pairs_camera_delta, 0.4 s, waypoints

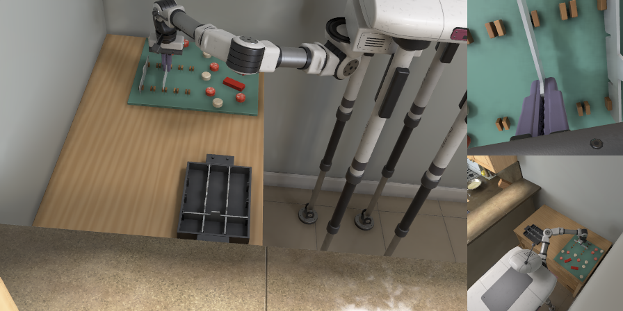R -231 -306 1717, -8 67 73, -100 -10 -2, 2. Base. Camera 1140, 8 -67 -74

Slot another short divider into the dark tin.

position x=+20 y=+16 z=-58 rotation rx=-0.6 ry=+5.5 rz=+6.1 grip=-2 | base forward=+0 left=+0 turn_left=+0.0
